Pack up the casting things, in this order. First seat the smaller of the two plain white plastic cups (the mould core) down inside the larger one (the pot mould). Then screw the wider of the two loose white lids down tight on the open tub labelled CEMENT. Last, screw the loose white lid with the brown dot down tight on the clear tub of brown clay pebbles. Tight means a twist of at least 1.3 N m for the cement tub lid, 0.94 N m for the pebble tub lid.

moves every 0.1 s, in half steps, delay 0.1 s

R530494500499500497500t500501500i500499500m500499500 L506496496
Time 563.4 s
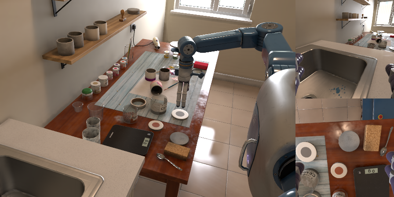C532 R553643491509600498469501405126t500425646i512574647m488574647e632568489 L446632320483510598599505516126t500575645i512426647m488426647e511562264

R521482506500506500500t500512500i500488500m500488500 L500494494
R531496503501512496500 L501490504500500500500
R532498512501524496500t500511499i500489499m500489499 L504480525501504498500
R533496527503538497500t500507499i500490499m500490499 L506468543503508499500
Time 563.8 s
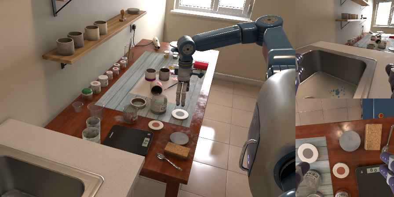C532 R552642492509600499463502407110t500436646i512563647m488563647e630562488 L446631321484510598599505516126t500575645i512426647m488426647e511561265

R531494537508552496500t500506500i500489500m500489500 L505458562504512499500
R529492543510562497500t500506500i500495500m500495500 L507450575504516499500
R525490541511566498500t500506500i500495500m500495500 L509448580504516499500
R518486543513568498500t500507500i500496500m500496500 L512448583504516499500
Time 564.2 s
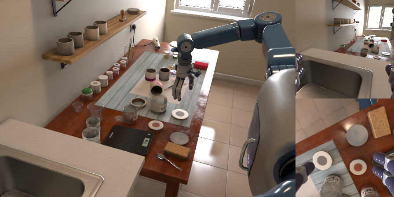C532 R553641501511599500431508428093t500444646i512553647m488553647e628559488 L446622335494507600600504506126t500575645i512426647m488426647e508557272

R516486544515570499500t500499500 L520448586504518499500
R510484544516568502500t500508501i500489500m500489500 L522450585505518498500
R503482544518568502500t500502500i500499500m500499500 L527450584505518498500
R497480544518566504500t500506500i500496500m500496500 L531452584504518499500
